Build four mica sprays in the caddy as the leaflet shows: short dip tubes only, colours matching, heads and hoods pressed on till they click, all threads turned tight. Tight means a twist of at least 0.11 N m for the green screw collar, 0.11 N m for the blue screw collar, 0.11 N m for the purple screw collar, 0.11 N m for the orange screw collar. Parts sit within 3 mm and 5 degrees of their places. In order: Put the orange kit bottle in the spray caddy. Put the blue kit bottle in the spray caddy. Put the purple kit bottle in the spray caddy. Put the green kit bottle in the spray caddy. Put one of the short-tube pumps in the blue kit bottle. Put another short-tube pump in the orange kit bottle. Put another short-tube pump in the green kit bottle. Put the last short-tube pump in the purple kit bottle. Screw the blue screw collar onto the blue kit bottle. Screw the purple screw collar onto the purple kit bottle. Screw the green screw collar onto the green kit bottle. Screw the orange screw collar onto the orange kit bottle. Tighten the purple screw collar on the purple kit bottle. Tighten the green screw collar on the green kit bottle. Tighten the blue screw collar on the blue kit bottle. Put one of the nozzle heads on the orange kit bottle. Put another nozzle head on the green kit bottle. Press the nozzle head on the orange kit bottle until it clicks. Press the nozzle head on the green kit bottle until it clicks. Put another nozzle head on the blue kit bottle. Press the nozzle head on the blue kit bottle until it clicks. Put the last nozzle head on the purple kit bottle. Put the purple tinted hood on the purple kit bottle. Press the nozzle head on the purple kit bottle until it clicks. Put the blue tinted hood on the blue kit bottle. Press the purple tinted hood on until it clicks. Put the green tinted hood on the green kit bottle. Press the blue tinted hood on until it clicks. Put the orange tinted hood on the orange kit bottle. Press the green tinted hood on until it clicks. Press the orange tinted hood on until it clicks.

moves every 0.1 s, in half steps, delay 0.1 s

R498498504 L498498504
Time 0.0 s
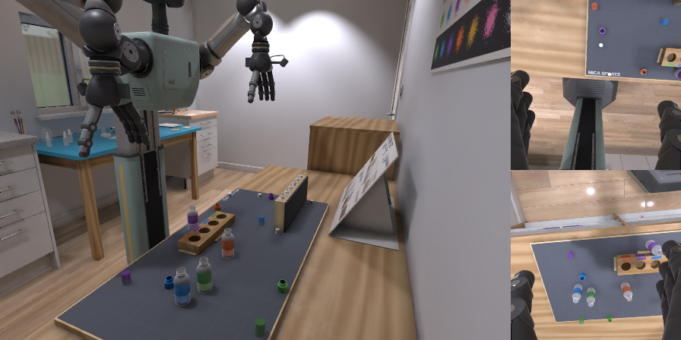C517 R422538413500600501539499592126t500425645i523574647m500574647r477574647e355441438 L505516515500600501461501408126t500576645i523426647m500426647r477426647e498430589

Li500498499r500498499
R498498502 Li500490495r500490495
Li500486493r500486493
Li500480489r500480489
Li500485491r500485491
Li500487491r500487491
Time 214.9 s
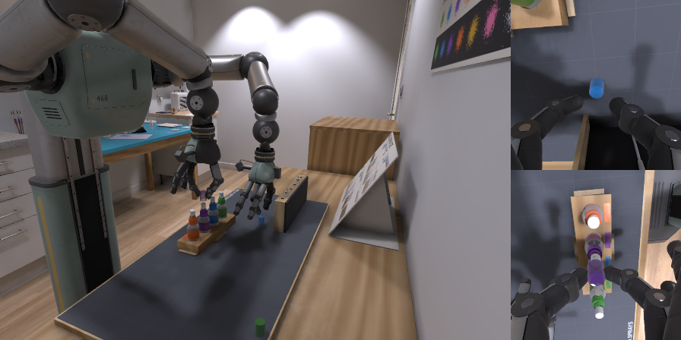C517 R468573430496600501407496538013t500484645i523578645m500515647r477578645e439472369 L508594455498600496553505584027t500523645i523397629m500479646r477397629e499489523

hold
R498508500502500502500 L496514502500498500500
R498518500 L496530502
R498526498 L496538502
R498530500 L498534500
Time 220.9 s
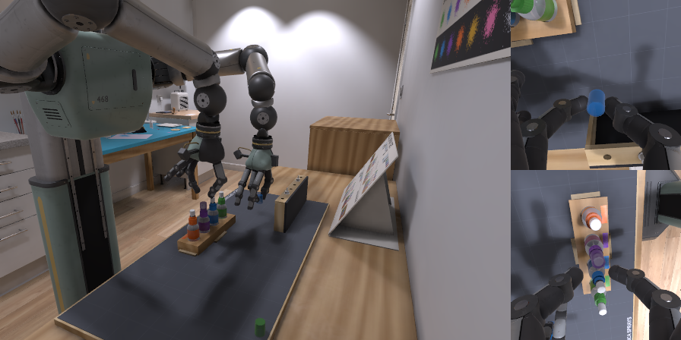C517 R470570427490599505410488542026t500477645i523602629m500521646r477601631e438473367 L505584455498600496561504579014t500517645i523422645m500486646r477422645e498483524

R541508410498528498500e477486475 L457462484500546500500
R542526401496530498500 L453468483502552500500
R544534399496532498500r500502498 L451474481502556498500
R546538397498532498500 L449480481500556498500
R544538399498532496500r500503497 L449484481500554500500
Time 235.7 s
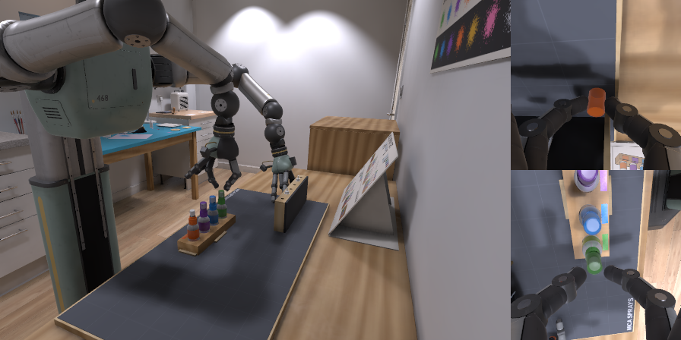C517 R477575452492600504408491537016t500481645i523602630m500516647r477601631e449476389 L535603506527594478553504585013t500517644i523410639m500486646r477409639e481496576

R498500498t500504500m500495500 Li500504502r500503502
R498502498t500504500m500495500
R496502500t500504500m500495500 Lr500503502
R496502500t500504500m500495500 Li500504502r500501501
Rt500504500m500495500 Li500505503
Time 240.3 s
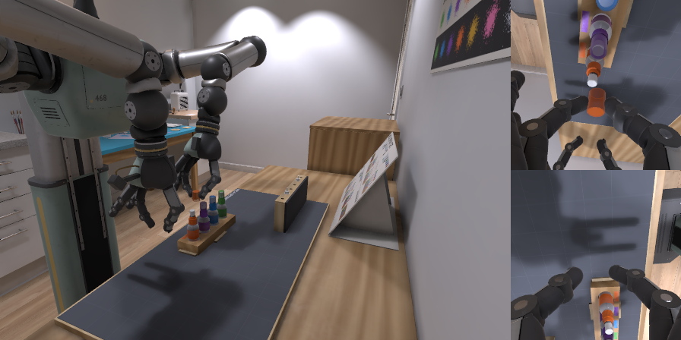C517 R452574387500600501407500538026t500477645i523603629m500521647r477602630e405473338 L465571422485594471594504465013t500517644i523422645m500486646r477412641e497479511

L496506502
hold
hold
hold
hold
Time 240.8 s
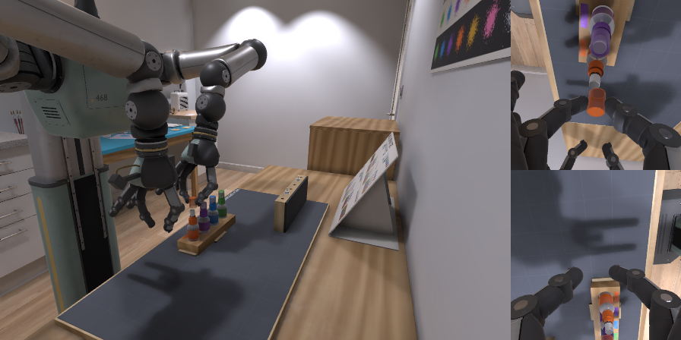C517 R452574387500600500407500538026t500477645i523603629m500521647r477602630e406473338 L464574420484594470593504462013t500517644i523422645m500486646r477412641e497481509

R500498504 L500498504
R502498506 L500498506
hold
hold
L500500502
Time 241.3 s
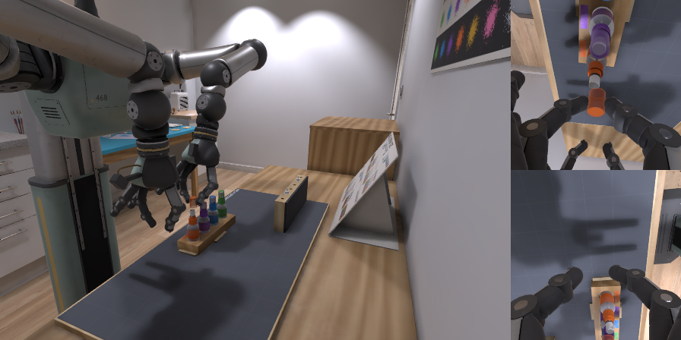C517 R453574388500600500407500538026t500477645i523603629m500521647r477602630e406473338 L464574421484594470593504462013t500517644i523422645m500486646r477412641e497481510

hold
L496504502
L492510504
L492520506
L496528504
L498530502
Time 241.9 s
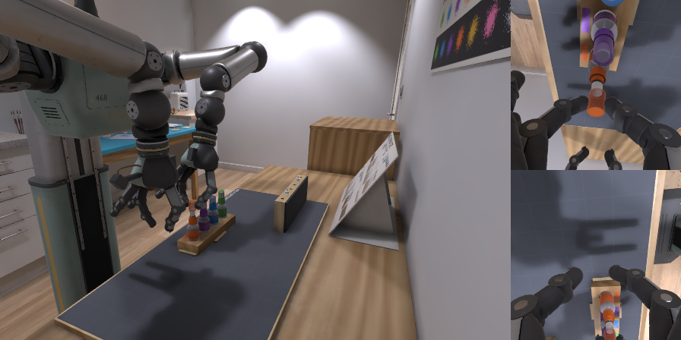C517 R453574388500600500407500538026t500477645i523603629m500521647r477602630e406473338 L463577421484594470593504462013t500517644i523422645m500486646r477412641e497483509

L498526502
L498516502500500500500
L498506502
hold
hold
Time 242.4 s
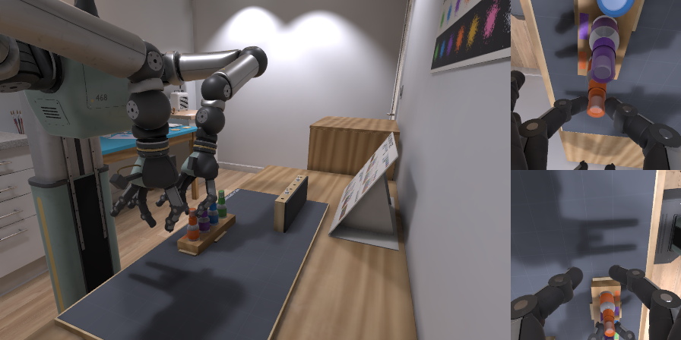C517 R453574388500600500407500538026t500477645i523603629m500521647r477602630e406473338 L463582421483594470593504462013t500517644i523422645m500486646r477412641e498487508

L500500502t500496499m500506498
L500498502t500500501m500501500r500499500
L498496502t500501500m500499500
L498494502
L498492502t500501499m500499499
L498490502t500501500m500499500r500501501
Lt500504500m500497500r500502502
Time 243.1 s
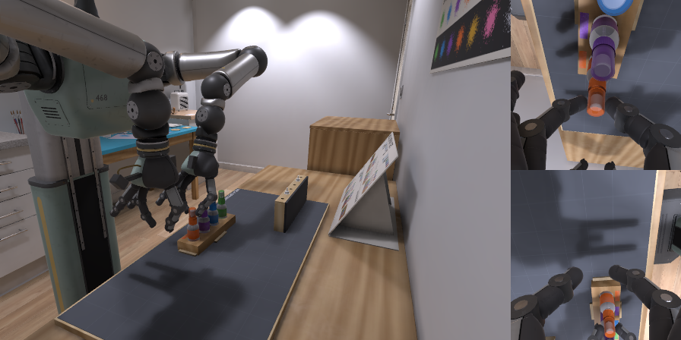C517 R453574388500600500407500538026t500477645i523603629m500521647r477602630e406473338 L463581421483594470593504462017t500518645i523422645m500484646r477412640e498486509

Lr500501501
Lt500502500i500494497m500497500r500496498
Lt500501500i500487493m500498500r500491494
L498494502504500500500t500499500i500476484m500501500r500485488
L498476498520502497500t500496500m500504500
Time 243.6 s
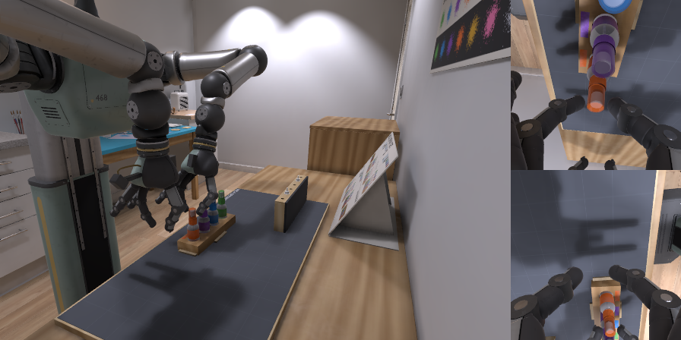C517 R453574388500600500407500538026t500477645i523603629m500521647r477602630e406473338 L463580421483594470593504462024t500522645i523414641m500481646r477409638e497485508

L498462496538504494500r500491492
L496472492546504493500t500496500m500504500e453444384
R496500500 L494490492544502493500t500496500m500504500
L496498498528502494500t500496500m500504500
L498500504t500496500i500499500m500504500
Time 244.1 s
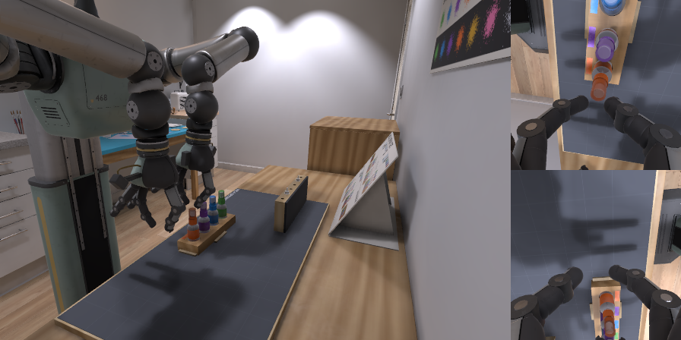C517 R453574387500600500407500538026t500477645i523603629m500521647r477602630e406473338 L463575420488599503592512463013t500517645i523398629m500486646r477402633e488474484

Lt500496500m500504500
L500502506t500496500m500504500
Lt500496500m500504500
L498502498t500496500m500504500
L498504500t500496500m500504500
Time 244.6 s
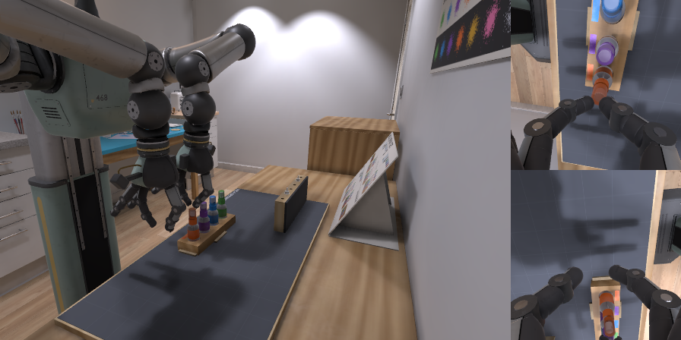C517 R453574388500600500407500538026t500477645i523603629m500521647r477602630e406473338 L463576421488599505592513463003t500512645i523397629m500491646r477402633e487475483

L498506502t500496500m500504500
L498510504t500499500m500501500
L498514506t500497499i500502502m500505498r500497498
L498518506t500496498i500503503m500509496r500499499
L498522506
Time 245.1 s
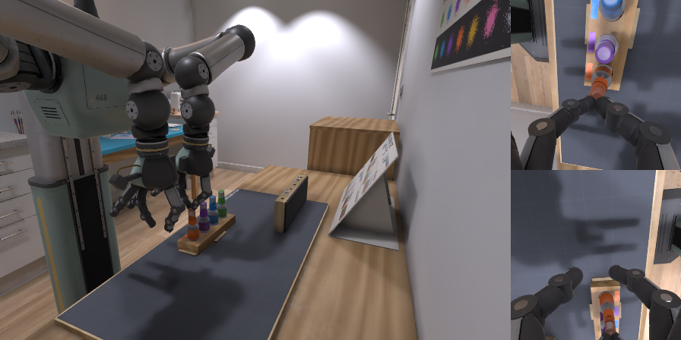C517 R453574388500600500407500538026t500477645i523603629m500521647r477602630e406473338 L463577420489599504592512462000t500508644i523398630m500493647r477401632e488476483

L498524506i500503502
Lr500503502
L496514506
L496506506i500503502
L496502506
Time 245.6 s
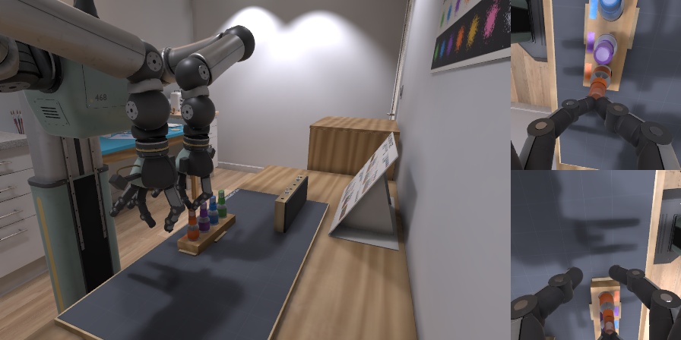C517 R453574388500600500407500538026t500477645i523603629m500521647r477602630e406473338 L463577420489599504592512463000t500507643i523402633m500493646r477403634e488476483

L496498504i500502502
hold
hold
L498500504
hold
Lt500497499m500507497
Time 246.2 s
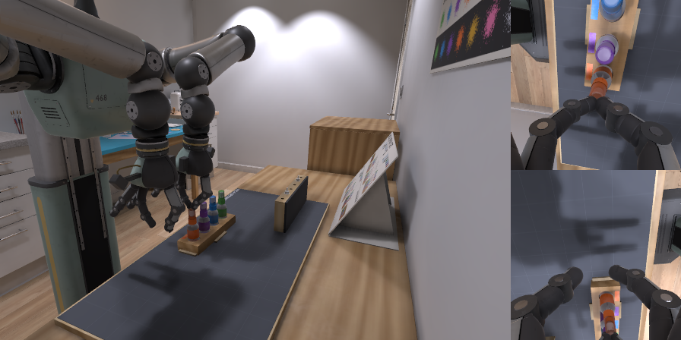C517 R453574388500600500407500538026t500477645i523603629m500521647r477602630e406473338 L463577420489599505592512462000t500508644i523404635m500495646r477404634e488476483

L498498504t500504500i500499499m500499499r500499499
Lt500517502i500495496m500484501r500496497
L498496502t500525501i500494495m500474501r500494495
Lt500525501i500494495m500475501
L500498502t500522500i500497497
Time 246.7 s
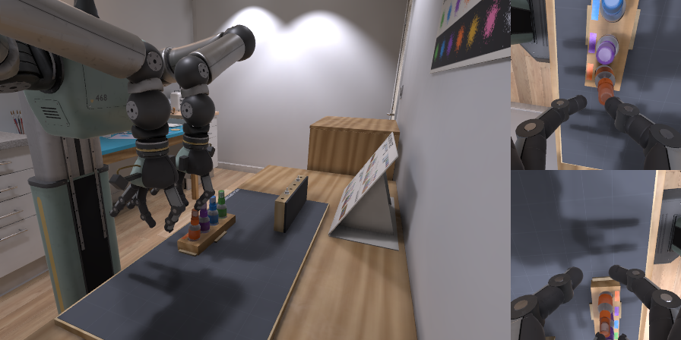C517 R453574388500600500407500538026t500477645i523603629m500521647r477602630e406473338 L463576421489599505592512462035t500527645i523399630m500474647r477399630e487475483

L500494504t500514499r500498499
L500478508t500504499
L503464516t500498500
L516458541498500498500
L530458570498500496500
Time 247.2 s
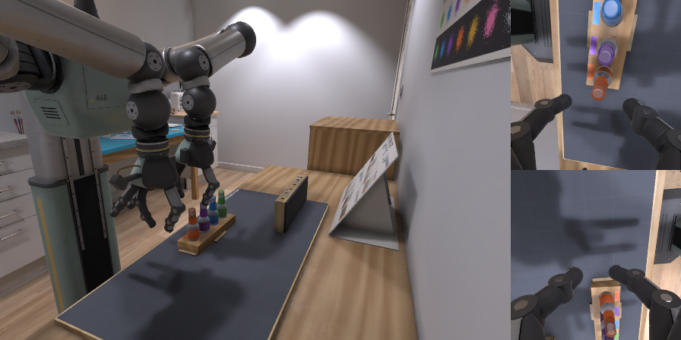C517 R453574387500600501407500538026t500477645i523603629m500521647r477602630e406473338 L464571423489599505592512462052t500537645i523398629m500467647r477397629e488473485

L539468592498500494500e521470589
L546478602498500494500e518474597
L548486607498500494500
L546488610500500494500
L548488609500500494500
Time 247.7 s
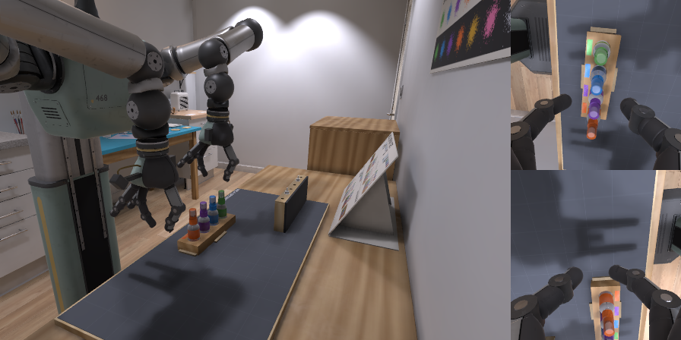C517 R453574388500600500407500538026t500477645i523603629m500521647r477602630e406473338 L476565449494600502592506462051t500535645i523398629m500467647r477397629e493466511

L548490607498500494500
L546490606498498494500e486498611
L542490600500498494500e480498601
L530492572500500496500e482502573
L519496547
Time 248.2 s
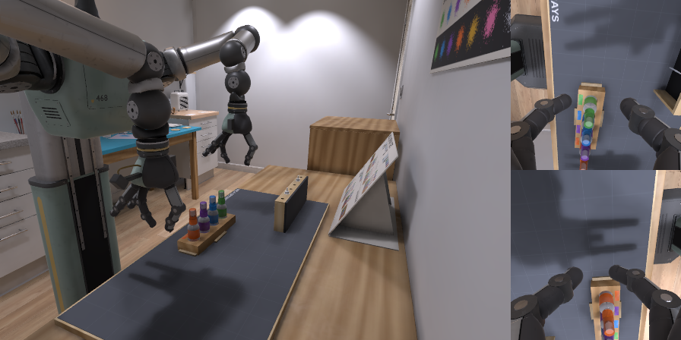C517 R453574388500600500407500538026t500477645i523603629m500521647r477602630e406473338 L488562477499600500593501463051t500535645i523398629m500467647r477397629e491465543

L509496522
L502498506
L500498500500500498500
hold
L496498500
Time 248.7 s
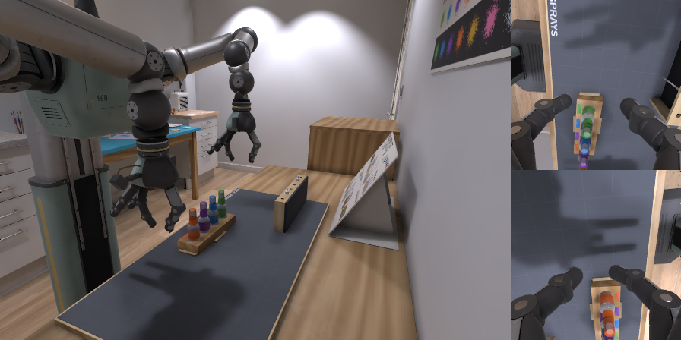C517 R453574388500600500407500538026t500477645i523603629m500521647r477602630e406473338 L491562481500600500593500463051t500535645i523398629m500467647r477397629e489466550

hold
hold
hold
hold
hold
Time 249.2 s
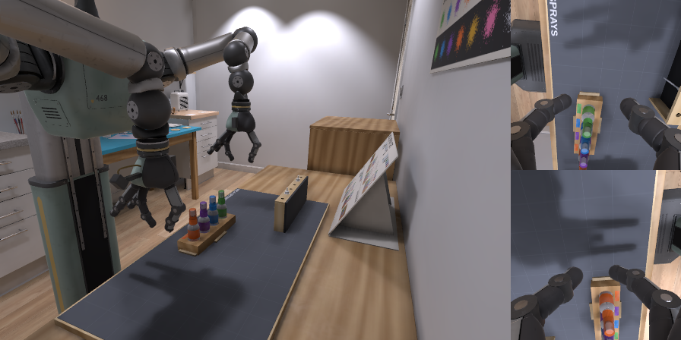C517 R453574388500600500407500538026t500477645i523603629m500521647r477602630e406473338 L490562481500600500593500463051t500535645i523398629m500467647r477397629e489466550

hold
hold
hold
hold
hold
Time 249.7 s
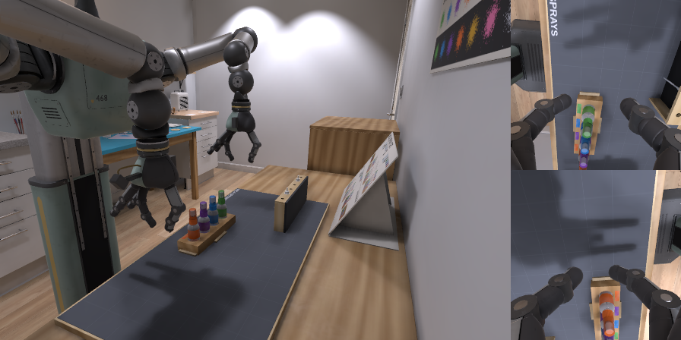C517 R453574388500600500407500538026t500477645i523603629m500521647r477602630e406473338 L490562481500600500593500463051t500535645i523398629m500467647r477397629e489466550

done
